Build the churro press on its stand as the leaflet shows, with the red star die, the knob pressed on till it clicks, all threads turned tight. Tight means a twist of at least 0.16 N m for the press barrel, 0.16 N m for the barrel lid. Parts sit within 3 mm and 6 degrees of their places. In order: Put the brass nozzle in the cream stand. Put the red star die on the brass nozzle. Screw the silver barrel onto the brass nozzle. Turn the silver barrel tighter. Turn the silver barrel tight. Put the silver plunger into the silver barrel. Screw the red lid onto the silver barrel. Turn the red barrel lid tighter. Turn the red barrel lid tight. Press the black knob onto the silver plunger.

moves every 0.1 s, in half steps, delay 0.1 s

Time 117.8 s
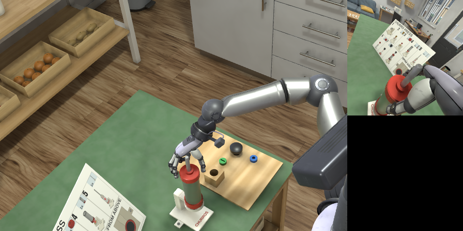C547 R483788457508594467402502480067t512500604i520579605m505579605r492534555e577741483

R493498492497380503500
R495498491499400502500
R498498492498434501500
R502498493500466500500
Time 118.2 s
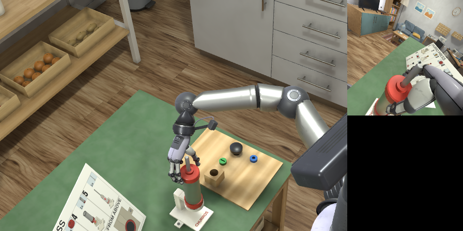C547 R483788457526594478437500423067t512500604i520579605m505579605r492534555e559747480

R503498497
hold
hold
R499498496502498499500t500501500i500499500m500499500
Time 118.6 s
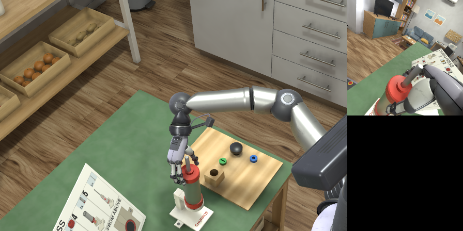C547 R483788457528594480444500417067t512500604i520579605m505579605r492534555e555748478

R501498496502488499500t500505500i500495500m500495500
R501498496500480500500
R501498496500482500500t500505500i500495500m500495500
Rt500505500i500495500m500495500
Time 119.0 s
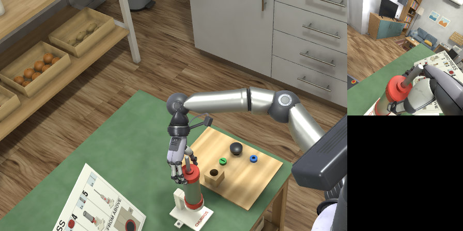C547 R483788456530594483452500412058t512504604i520574605m505574605r492534555e552748477

Rt500505500i500495500m500495500
Rt500501500i500499500m500495500
Rt500509500i499496500
R501500498500504500500t501519499i499491500m500492499r500500498
R503500497500524500500t502528496i499486499m500488497
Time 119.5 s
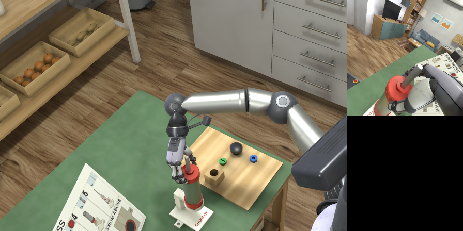C547 R483788456530594483452500412053t512506605i520572605m505572606r492534555e551748477

R504500499500550500500r500500497
R504500501502588499500t502528495i499486499m500487497
R507500502502616499500r500500498e622482538
R508498500501626502500r500500498
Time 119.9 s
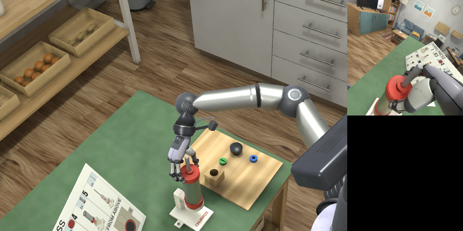C547 R483788457521594473419502442052t512507605i521571605m505571605r492534552e565745482

R508500498499624502500r500500498
R507500496499614502500
R505498494499604502500t504526496r500500498
R505498494501594502500
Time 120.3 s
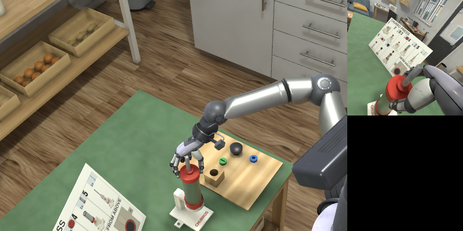C547 R484788457497594466401501510052t511508605i521572605m505572605r492534550e581737482

R505498494501590502500e507396439
R505500494501590502500t504527495r500501499e488402433
R504500493502590501500e476436449
R504500493502596499500e459454454
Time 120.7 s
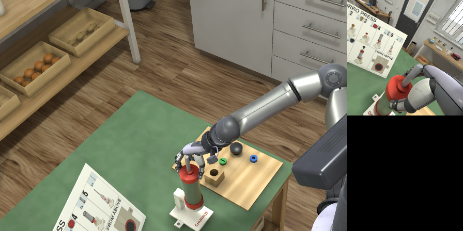C547 R484788457480594472420501561052t512508605i520572605m505572605r492535548e580721472

R502498493502612499500r500501499
R501498491502630499500
R499498490504640501500e382454400
R497500490504634501500e383472398
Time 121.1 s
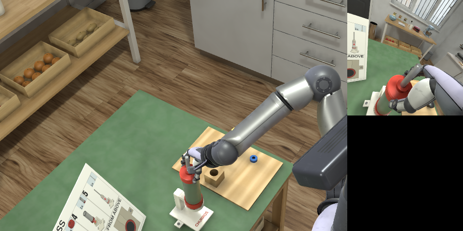C547 R484788456468594489471501596052t513508605i521572606m505572605r492535547e571714463

R498500492502610501500e403490415
R498498492502580499500e431500437
R498498494502544499500
hold
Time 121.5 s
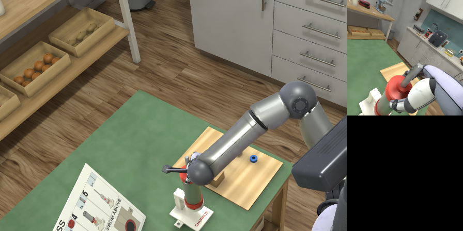C547 R484788456468594512533500594052t512508604i520572606m505572605r492536547e554711448

R499498498
hold
hold
R499498498500504500500t502516498i499491499m500492499
Rt500503500i500498500m500499500
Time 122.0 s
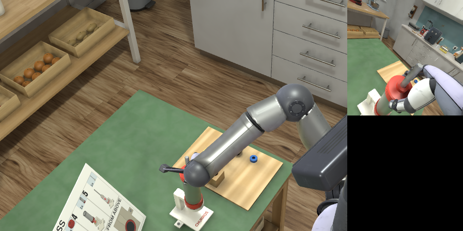C547 R484788456468594513538500593052t512507604i520572606m505572605r492536547e552711446

R498498501500480500500t500499500i500501500m500501500
R500498500500448500500t500498500i500503500m500503500
R501498504500410500500t501497500i500504500m500503500e574494557
R501500504499384498500t501493500i500506500m500506500r500500501
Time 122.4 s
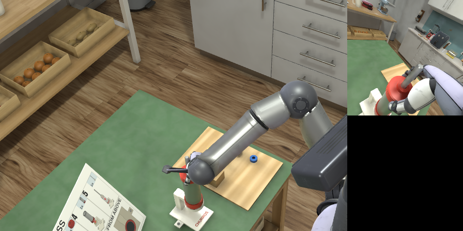C547 R484788456466594505513500599058t512505604i520575605m505575605r492536547e558710450

R501500504499370498500r500499504e610530600
R501500504500368500500t500496500i500502500m500503500r500498505
R499498502501378502500t500499500r500498505
R496498501501392502500t500501500r500499504
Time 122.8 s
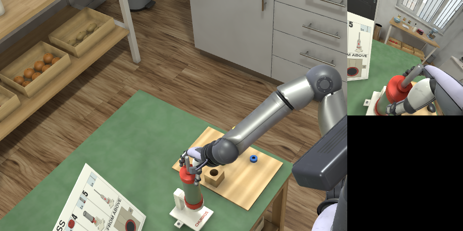C547 R484788456472594482447501585068t513499604i520579605m505579605r492534551e572714463

R494498500501404502500r500500503e546572568
R494498500500408500500e529590568
R494498502500410500500
R495500504500408500500
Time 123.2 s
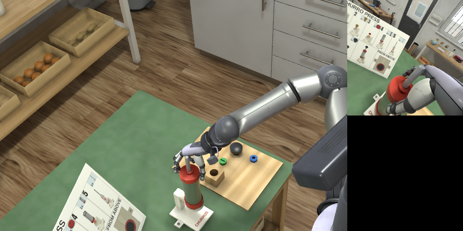C547 R484788456490594468406501533067t513500604i520579605m505579605r492534555e582731478

R494500502501402502500
R496500499501396502500
R494498495499386502500
R494498494498374501500
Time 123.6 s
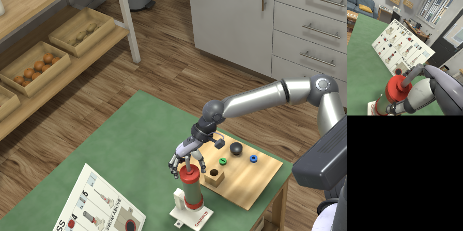C547 R483788457507594467402501481066t513500604i520579605m505579605r492534555e578741483

R493496492498378501500
R495498491498398501500e395526471
R498498492498430501500
R503498495498462501500
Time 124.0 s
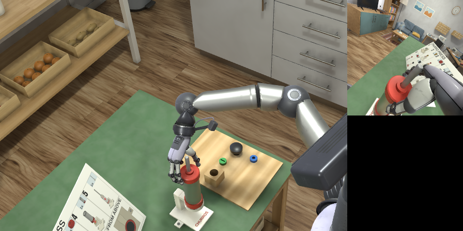C547 R483788456527594478436500423066t513500604i520579605m505579605r492534555e560746480

hold
hold
hold
hold
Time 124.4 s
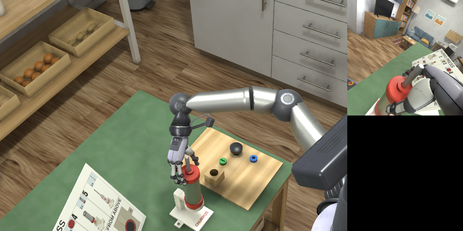C547 R483788456529594480445499417066t513500604i520579605m505579605r492534555e555748478

R499500496502490499500t500505500i499496500m500495500
R499500496502480499500
R499498496500482500500t500505500i500496500m500495500
R499498496500490500500t500505500i500496500m500495500
